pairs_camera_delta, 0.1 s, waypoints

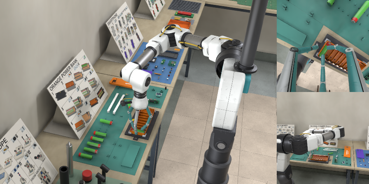R -4 185 1889, -6 83 55, 24 -52 82, 34, tips 0 -25 199, 19 11 198, -20 12 198. Base. Camera 1227, 6 -83 -55

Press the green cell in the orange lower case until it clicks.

position x=-10 y=-7 z=+1 rotation rx=-0.8 ry=-0.2 rz=-0.1 grip=+11 thumb thumb_x=+0 thumb_y=-1 thumb_z=+0 index index_x=+8 index_y=+4 index_z=+3 middle middle_x=-6 middle_y=+2 middle_z=+3 | base forward=+0 left=+0 turn_left=+0.0
